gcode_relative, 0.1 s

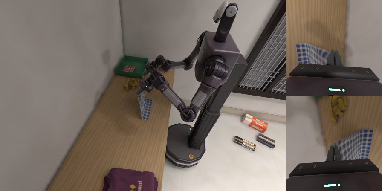R 544 -88 332, 60 0 -80, -80 1 -60, 2. L 545 163 331, 60 19 -78, 80 -8 60, 2. Base. Camera 357 987 1145, 12 -70 -70, -98 -20 2

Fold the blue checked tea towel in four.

T1 G91 G1 X11.2 Y-0.2 Z-7.5 A-0.1 B-0.2 C0.0 S2.9
T2 G91 G1 X11.1 Y0.1 Z-8.0 A0.0 B-0.4 C0.1 S0.4
